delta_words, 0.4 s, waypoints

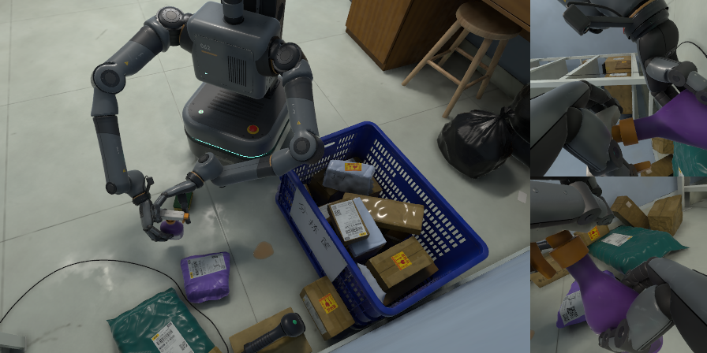R -287 1054 461, 79 59 -14, -22 7 -97, 45, tips 17 13 124, 26 73 125, 6 76 124, -15 78 121. L -265 941 445, -7 47 -88, 92 36 12, 83, tips 14 11 122, 28 -92 125, 6 -85 125, -16 -83 121. Camera 1186, 4 83 55, 100 -5 0

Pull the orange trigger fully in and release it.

R right 1 up 1 tipaway 0 close 15t504538490i499481495m500489497r500496500 L left 1 up 1 tipleft 1 open 13t504506497i501489500m500482500r498480499
